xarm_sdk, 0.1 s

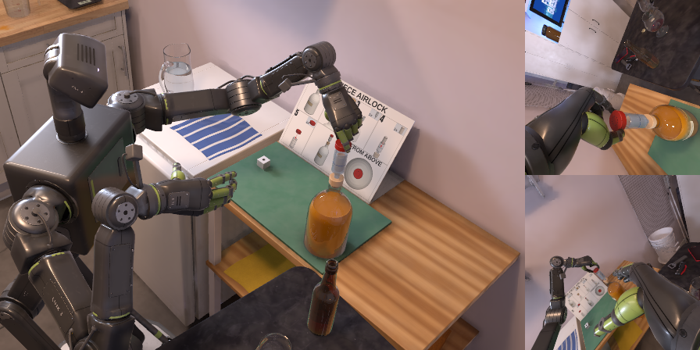R 366 -58 495, -7 95 -32, 100 7 -1, 96, tips 15 -12 123, 21 106 124, 4 106 125, -13 107 122, -28 104 102. L 609 283 393, 30 18 -94, -53 85 0, 22, tips 18 -22 124, 16 -72 125, 6 -45 63, -10 -43 56, -22 -42 51. Base. Camera 695 -887 1266, -18 73 -66, 96 29 5
right.set_servo_cartesian([366.4, -58.3, 495.4, -178.2, -71.5, 92.3])
right.set_gripper_position(850)
right.move_thumb(15.0, -12.0, 123.1)
right.move_index(21.1, 105.6, 124.2)
right.move_middle(3.9, 106.2, 125.3)
right.move_ring(-12.5, 106.7, 121.6)
right.move_little(-28.2, 104.4, 102.2)
left.set_servo_cartesian([608.5, 283.1, 392.6, -179.8, 20.3, -148.1])
left.set_gripper_position(191)
left.move_thumb(17.9, -22.1, 124.0)
left.move_index(16.0, -71.9, 125.2)
left.move_middle(6.2, -45.3, 62.5)
left.move_ring(-9.9, -43.3, 55.7)
left.move_little(-21.8, -41.7, 50.5)
base.move(0.0, 0.0, 0.0)

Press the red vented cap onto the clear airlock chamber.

right.set_servo_cartesian([366.4, -58.3, 495.4, -178.4, -71.5, 92.4])
left.set_servo_cartesian([608.1, 282.4, 381.4, -180.9, 20.6, -148.5])
left.set_gripper_position(57)
left.move_thumb(18.5, -47.0, 117.0)
left.move_index(18.8, -47.3, 118.1)
left.move_middle(6.2, -44.6, 63.3)
left.move_ring(-10.1, -43.6, 55.6)
left.move_little(-21.5, -41.7, 50.5)
